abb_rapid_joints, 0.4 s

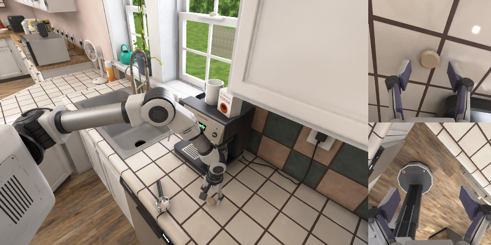R joints 152 0 92 0 -60 0, 564 -248 397, 0 0 -100, 0 -100 0, 96. L joints 106 7 72 -4 -34 -127, 642 312 38, 0 0 -100, -84 54 0, 62. Torso joints 832. Camera 540 -197 786, -3 82 -57, 100 5 1
T_ROB_R: MoveAbsJ [152.3,0.0,92.1,-0.1,-60.1,0.0], vmax, fine, tool0;
T_ROB_R: g_MoveTo 96.0;
T_ROB_L: MoveAbsJ [105.9,7.2,71.9,-3.6,-33.5,-126.7], vmax, fine, tool0;
T_ROB_L: g_MoveTo 62.0;
Set_torso [831.6];

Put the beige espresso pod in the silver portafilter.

T_ROB_L: MoveAbsJ [102.8,7.0,69.5,-3.0,-33.0,-129.2], vmax, fine, tool0;
T_ROB_L: g_MoveTo 58.0;
